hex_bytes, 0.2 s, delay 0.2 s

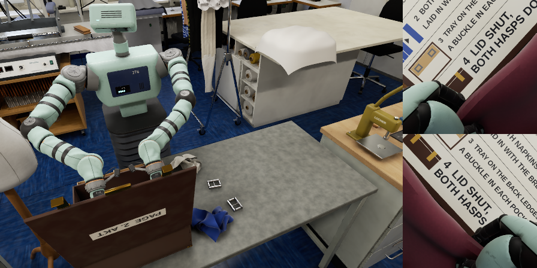R -319 751 505, 13 95 -28, 37 -31 -87, 3, tips 14 34 103, 18 49 105, 4 49 104. L -155 750 574, 13 95 -29, -37 31 87, 3, tips 14 -34 103, 18 -50 105, 4 -50 104. Base. Camera 935, -1 61 80, 100 2 0

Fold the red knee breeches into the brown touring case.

80075B83183B7FB7FFFFF8008008008008008008008008007FC8A682D7CE80E7FEFFF800800800800800800800800800800800800
